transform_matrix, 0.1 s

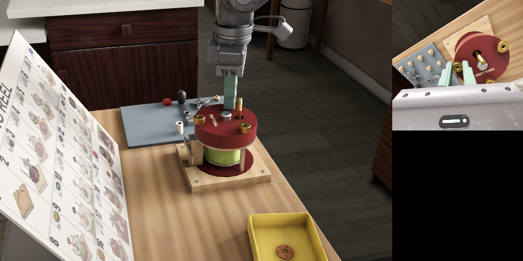R 569 72 122, -1 0 -100, -5 100 0, 20. Camera 480 811 515, 17 -83 -53, -98 -21 1
matrix: -0.999 -0.049 -0.006 0.569 -0.049 0.999 0.000 0.072 0.006 0.001 -1.000 0.122; gripper: 0.020

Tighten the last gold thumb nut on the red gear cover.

matrix: -0.963 0.270 -0.007 0.569 0.270 0.963 0.002 0.072 0.007 0.000 -1.000 0.122; gripper: 0.000
